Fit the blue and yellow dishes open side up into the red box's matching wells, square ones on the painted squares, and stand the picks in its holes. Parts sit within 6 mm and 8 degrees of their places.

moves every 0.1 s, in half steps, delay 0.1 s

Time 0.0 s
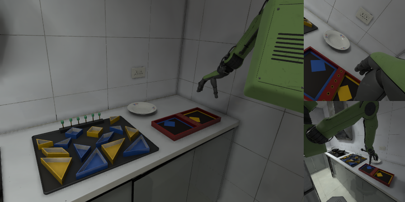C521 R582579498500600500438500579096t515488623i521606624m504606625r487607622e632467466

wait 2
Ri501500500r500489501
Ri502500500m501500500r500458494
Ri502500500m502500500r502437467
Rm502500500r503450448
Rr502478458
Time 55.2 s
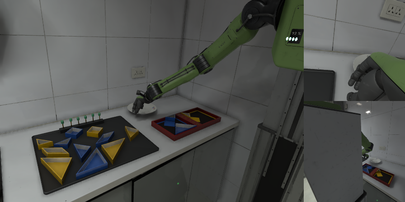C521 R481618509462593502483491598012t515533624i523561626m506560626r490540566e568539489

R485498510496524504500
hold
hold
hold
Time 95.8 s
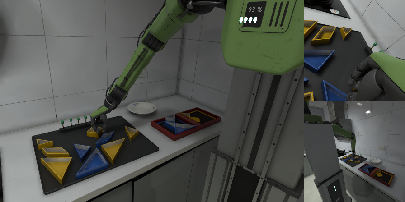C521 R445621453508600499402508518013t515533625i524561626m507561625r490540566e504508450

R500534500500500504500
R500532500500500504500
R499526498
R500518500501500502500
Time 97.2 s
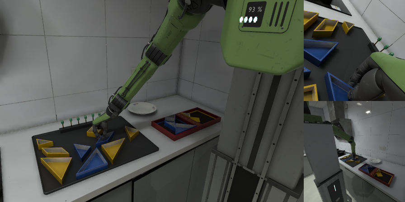C521 R445629453504600499402504518001t515539625i524554626m507555626r490540566e509521444

Rt501513496i499496498m499497498r500500497
Rt502518494i498494498m499496497
Rt502516494i499493497m500495497r500500497
Ri498492497m500493497r500500497
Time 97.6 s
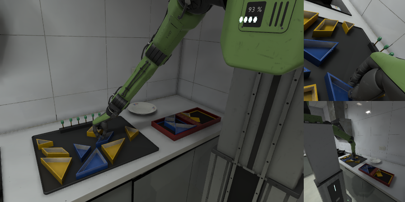C521 R445630453504600499402504518000t515541624i524554626m506555625r490540563e509521444

Rt502514495
Rr500500497
hold
Rr500501497
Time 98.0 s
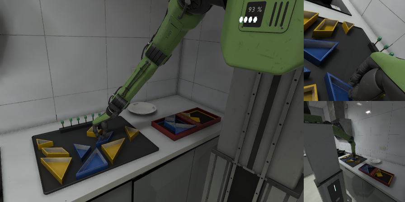C521 R445630453504600499402504518000t515540624i523553626m507554625r490540560e509521444

hold
hold
R500490500r500501498
R500478500501500497500
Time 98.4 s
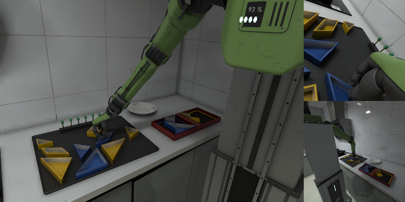C521 R445630453504600499402504518000t515540624i523553625m507554625r490541558e509521444

R500464500500500496500
R499452498499498494500
R501444497498496492500
R504446494496490488500
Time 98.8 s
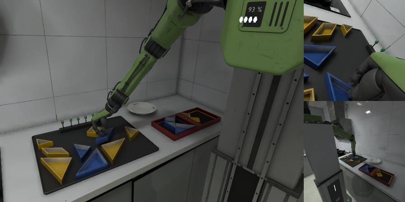C521 R445622453507600499402507517000t515540624i523553625m507554625r490542556e505509450

R508456485493476486500
R511468477488462486500
R512474470487452488500
R515478468487448491500
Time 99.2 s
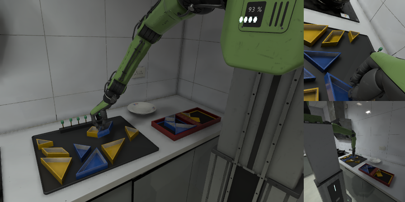C521 R446613450517598496401517497000t515540624i523553625m507554625r490542556e497498452

R525484465486448494500
R538490465485448496500
R560500463484448499500
R575506462484450504500
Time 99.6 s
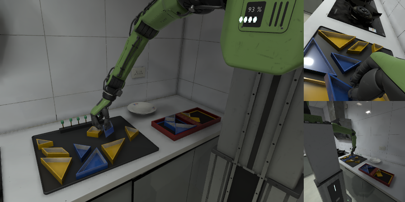C521 R451611443522597494409519463000t515540624i523553625m507554625r490542556e496496452

R582508463483454506500
R582506468485462505500
R571504473487472506500
R554502477491480504500
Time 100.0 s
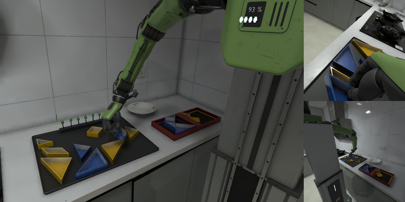C521 R467612436521597490425510434000t515540624i523553625m507554625r490542556e503499454

R529500487495488503500
hold
hold
hold
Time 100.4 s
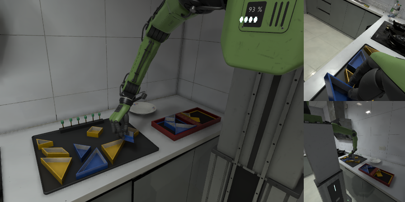C521 R475613433520597488432505427000t515540624i523553625m507554625r490542556e507499455

hold
B499500500
B492500497
B480500491
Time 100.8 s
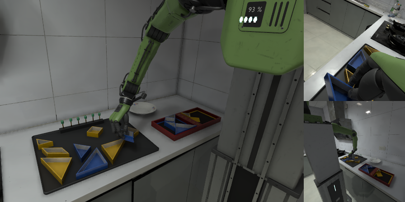C521 R475613433520597488432505427000t515540624i523553625m507554625r490542556e508499455

B465501483
B452501476
B443501473
B438502472
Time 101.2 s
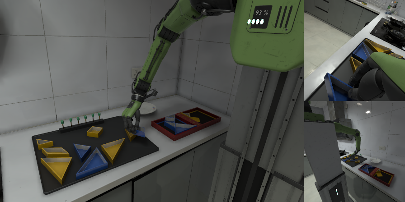C521 R490613448520597487429505430000t515540624i523553625m507554625r490542556e521499466

B437502471
R499500498 B440502474
B448501479
B458501482
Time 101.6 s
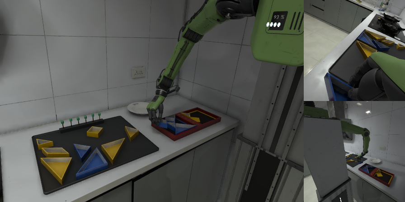C521 R518613471518597485423505436000t515540624i523553625m507554625r490542556e549499486

R496498496 B471501488
B486500494
hold
Rt501514495i499493497m499493496r500501500
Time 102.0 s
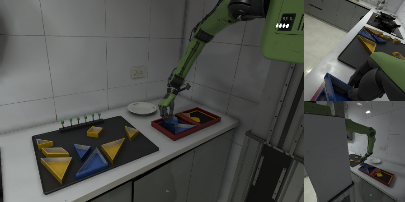C521 R530613479518597484421504438000t515540624i523553625m507554625r490542556e564499495

R496500496
hold
hold
hold
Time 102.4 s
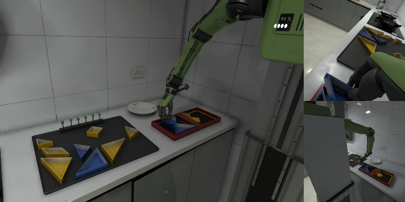C521 R529613479518597485421505438000t515540624i524553625m507554625r490543556e564499495

hold
hold
R494514496511502504500
R491528496521506507500
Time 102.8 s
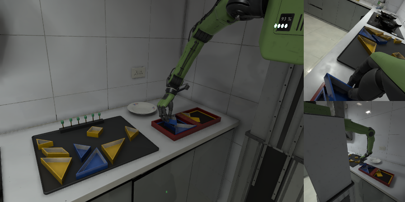C521 R528614479517598487421506439000t515540624i524553625m507554625r490543556e564500495

R493534495525506510500
R493532495524506508500
R496526497515504508500
R502522499504502509500
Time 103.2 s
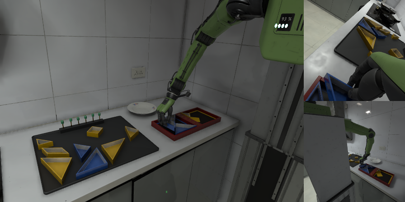C521 R526620478511599502418510443000t515540624i524553625m507554625r490543556e568504494

R505514502
R508506503
R510500502
R510500502
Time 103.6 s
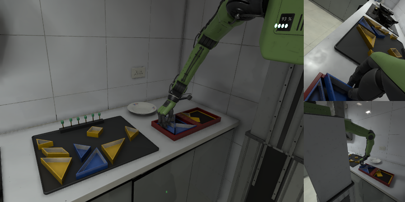C521 R528622479508600502418508444000t515540624i524553625m507554625r490543556e571507493

R506502499
R503504501501500502500
R502508499500500504500
R502510499
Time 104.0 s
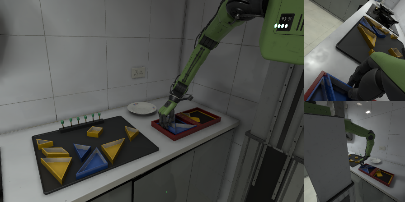C521 R529623479508600502418508443000t515540624i524553625m507554625r490543556e572507493

R501508497500500504500
R499506498
R496504497499500503500
R496504497499500503500
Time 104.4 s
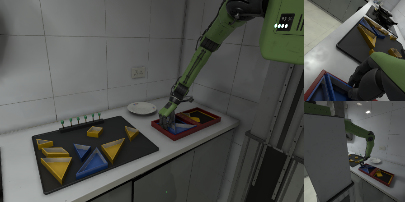C521 R529625479505600501418505443000t515540624i524553625m507554625r490543556e574510491

R499504498
hold
Rt503515495i499495499
hold
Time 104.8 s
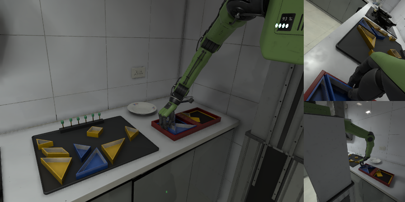C521 R528625478504600501418504443000t514539625i524552625m507554625r490543556e574511491

R498500501
hold
hold
hold
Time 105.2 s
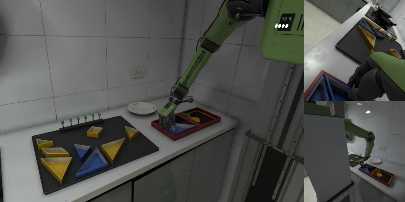C521 R528625478504600501418504443000t515539625i524551625m507554625r490543556e574511491

R500502500t502514495i499497498m499495497
Rt501506498i499499499m500498499
Rt500499500i500501500m500501500
Rt500498500i500502500m500502500
Rt500497500i500503500m500503500
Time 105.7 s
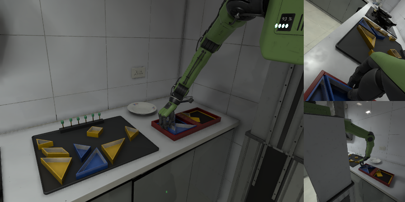C521 R528625478504600501418504443001t514537625i524552625m507554625r490543556e574511491

Rt500497499i500505500m500504500
Rt500496500i501509501m500507501r500499504
Rt501497500i501510501m500508501r500497506
Rt501499500i500510502m500508502r500497507
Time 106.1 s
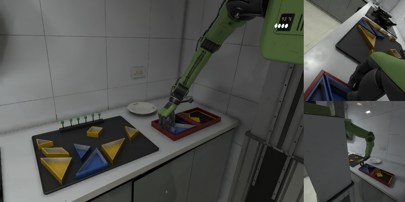C521 R528625478504600501418504443010t514533625i524556624m506559624r490542558e574511491

Ri500508502r500499505
Rm500505501r500500504
Ri500498500m500506502
Ri500496499
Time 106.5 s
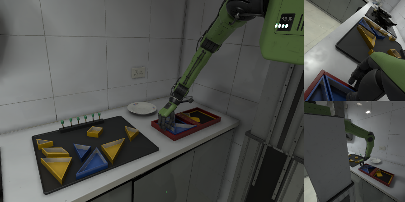C521 R528625478504600501418504443016t515533625i524565626m506562624r490540565e574511491

R500492500501500497500
R499484498501500493500
R496472497503500487500m500501501
R493462499503500483500m500495500
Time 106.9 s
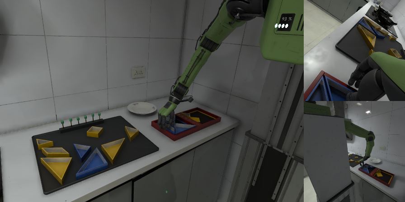C521 R528623478507600502418507443016t515533625i524561625m506567626r490540566e571506493

R486464498500500487500m500494499
R476476496495500494500
R448490490498500505500
R420498484508500516500
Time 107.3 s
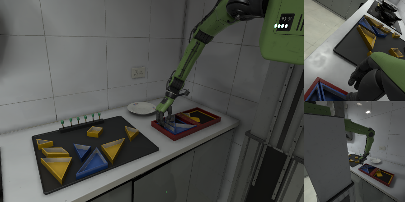C521 R524617478515599501419513443014t515532625i524561625m506561625r490540566e563501494

R399502477518502522500
R393502473523504524500
R390502473527510527500
R390504473529514526500
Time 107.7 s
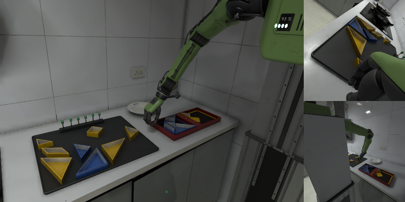C521 R503617474499599514416507446014t515532625i524561625m506561625r490540566e560508491

R398504475528520524500
R406504478527524518500
R423502481520522512500
R440500483513518507500
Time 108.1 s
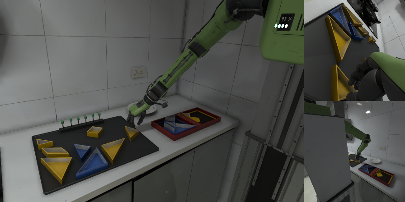C521 R482618470489594533408503460014t515532625i524561625m506561625r490540566e558522483

R464500491506512504500
R485500496
hold
hold
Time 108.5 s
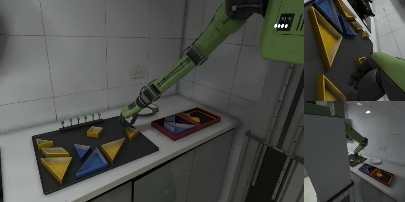C521 R476618468489592538406502467014t515532625i524561625m506561625r490540566e557526480

hold
hold
hold
R498500501
hold
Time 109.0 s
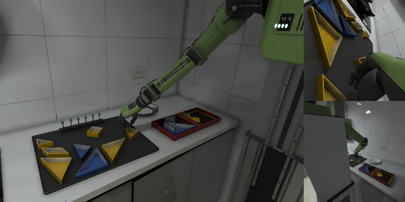C521 R476618468489592538406502467014t515532625i524561625m506561625r490540566e557526480

hold
hold
R500514500502500499500
R500528500
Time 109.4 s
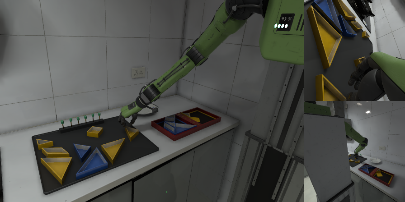C521 R476618468489592538406502467014t515532625i524561625m506561625r490540566e557526480

R501536497
R501534497
R499534498
R500534500500500500500
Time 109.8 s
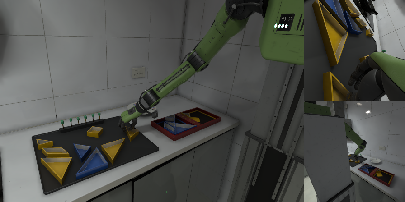C521 R476626468489592538406503467014t515532625i524561625m506561625r490540566e558533473

R500528500
R500520500
R500510500500500500500
hold
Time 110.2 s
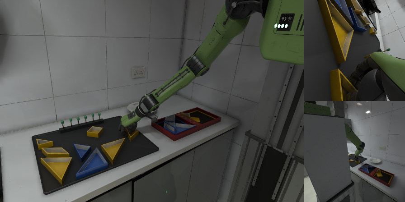C521 R476631468490592538406503467014t515532625i524561625m506561625r490540566e557536469

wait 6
Rt500505500i500496500m500495500
hold
Rt500506500i500496500m500495500
Rt500505500i500495500m500495500
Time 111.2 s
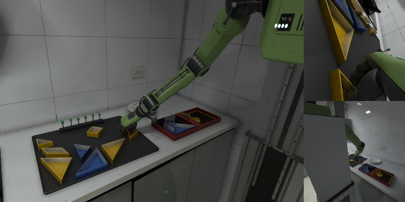C521 R476631468490592538406503467006t515537625i524558625m506557625r490540566e557536470

Rt500505500m500495500
Rt500501500i500495500m500499500
Rt500505498i499499499m500498498
Rt501511496i499497498m500496497r500500499
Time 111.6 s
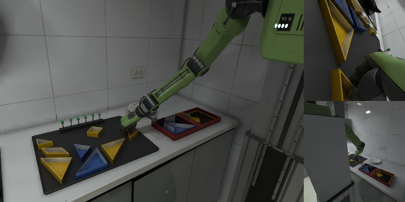C521 R476630468490592538406503467001t515538625i524554626m506554626r490540566e557536470

Rt501517494i498495498m499493497r500500497
Ri498494498m499493497
R502498499r500500497
Ri499493497r500500497
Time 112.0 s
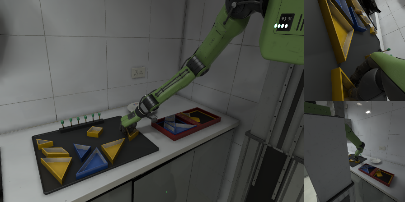C521 R476631468490592538406503467000t515541624i523555625m506554625r490540563e557536470

hold
Rr500500497
hold
R500494500r500501497
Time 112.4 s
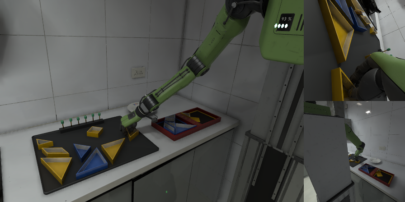C521 R476631468490592538406503467000t515541624i524554625m506554625r490540559e557536470

R501486497
R502474499
R502462499r500501499
R502450499500502500500
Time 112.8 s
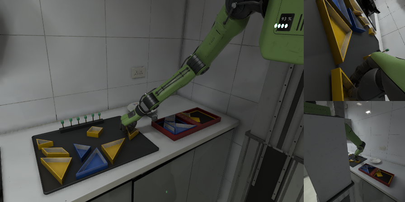C521 R476628468490592538406503467000t515541624i524554625m506554625r490541557e558534472

R502444499500506500500
R506448499499518498500r500501499
R513462500499532498500
R521474501498544496500
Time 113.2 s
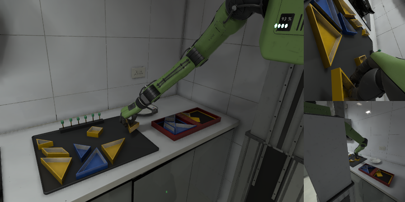C521 R477617468492592539404503472000t515541624i524554625m506554625r490542556e557526479

R528480502499550498500
R532484502499552498500
R539488503502552499500
R543492501502552499500
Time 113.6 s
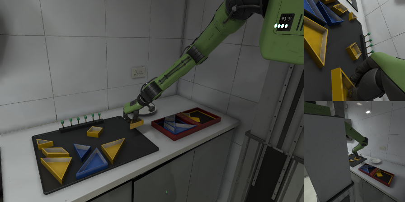C521 R482613469506592538400504506000t515541624i524554625m506554625r490543556e557525480

R545496500501550502500
R547500501501550502500
R550502502501552502500
R552504501504552503500
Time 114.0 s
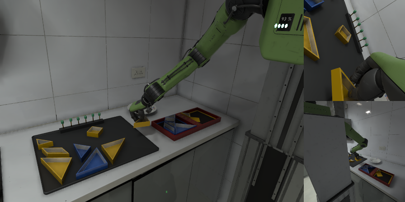C521 R494612469520592533411503546000t515541624i524554625m506554625r490543556e560529477

R552506501504552503500
R551506499505548502500
R546504497505542502500
R537502497506536504500
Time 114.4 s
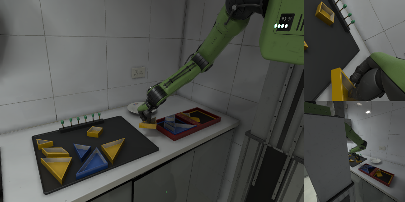C521 R503613469528592527430500572000t515541624i524554625m506554625r490543556e563533474

R529502499504528503500
R518500500503518501500
R508500498
hold
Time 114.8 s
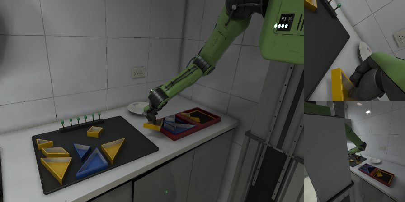C521 R510613469531592524447496585000t515540624i524554625m506554625r490543556e564536472

R500500500
R500498500500500500500
B500500497
B500500489
R500500500 B500500476
